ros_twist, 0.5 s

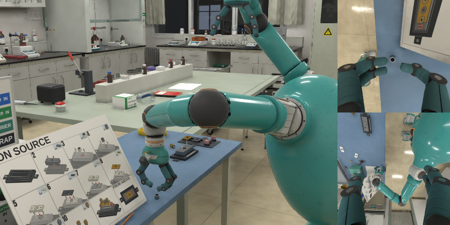R 283 64 507, -3 26 -97, -99 -14 -1, 126, tips 0 -75 146, 12 74 147, -12 74 147. L 407 388 35, 0 0 -100, 100 -1 0, 24, tips 0 21 129, 12 -20 130, -12 -20 131. Base. Camera -202 1351 567, 49 -84 -24, -87 -50 -1

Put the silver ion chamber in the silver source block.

right_twist: {linear: {x: 0.000, y: 0.000, z: 0.000}, angular: {x: 0.00, y: 0.00, z: 0.00}}
right_gripper: {position: 0.126}
right_thumb: {thumb_x: 0.000, thumb_y: 0.000, thumb_z: 0.000}
right_index: {index_x: 0.000, index_y: 0.000, index_z: 0.000}
right_middle: {middle_x: 0.000, middle_y: 0.000, middle_z: 0.000}
left_twist: {linear: {x: 0.000, y: 0.000, z: -0.043}, angular: {x: 0.00, y: 0.00, z: 0.00}}
left_gripper: {position: 0.024}
left_thumb: {thumb_x: 0.000, thumb_y: 0.000, thumb_z: 0.000}
left_index: {index_x: 0.000, index_y: 0.000, index_z: 0.000}
left_middle: {middle_x: 0.000, middle_y: 0.000, middle_z: 0.000}
cmd_vel: {linear: {x: 0.000, y: 0.000}, angular: {z: 0.000}}
